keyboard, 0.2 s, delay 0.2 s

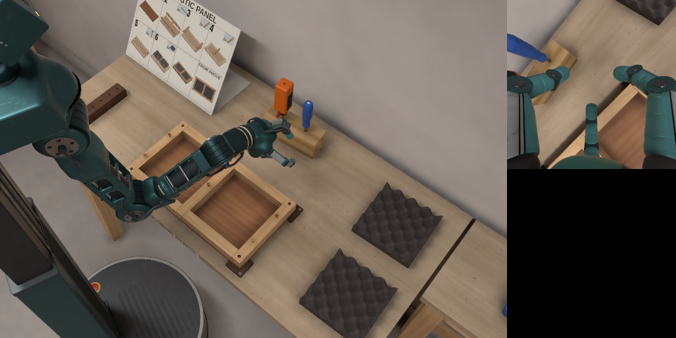R 80 1166 821, 60 77 21, -35 49 -79, 66, tips 0 -41 152, 36 21 153, -36 21 152. Base. Camera 1351, 0 84 55, 100 0 0

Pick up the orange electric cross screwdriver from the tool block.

> d15 r22 w41 k1 j5
